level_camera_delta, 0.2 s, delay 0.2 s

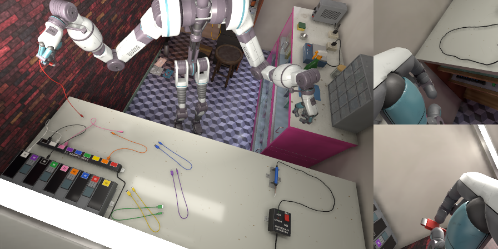R -614 620 669, -50 76 -42, 10 -43 -90, 1, tips 24 43 133, 27 74 135, 9 56 79. L 712 901 583, 1 100 0, -54 0 84, 2, tips 24 -42 133, 27 -75 135, 9 -54 93. Base. Camera 1102, 4 86 50, 100 -5 0

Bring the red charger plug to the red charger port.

R498500501500500500499t501505498i501495497m500499501 L499499501500500500501t500500500i499500499m500500501 B524541499
